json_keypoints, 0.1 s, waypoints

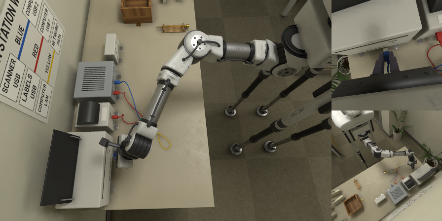R 888 307 110, 51 -1 -86, -1 -100 0, 15. Base. Camera 688 420 890, 0 -35 -94, -100 3 -2
{"arm": {"points": [826.7, 308.1, 213.2, 887.8, 324.4, 109.8, 887.3, 289.7, 109.9]}, "base": [0.0, 0.0, 0.000]}

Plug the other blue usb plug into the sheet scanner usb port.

{"arm": {"points": [828.5, 300.9, 202.6, 889.5, 314.3, 99.1, 889.4, 286.6, 99.2]}, "base": [-0.4, 0.3, 0.000]}
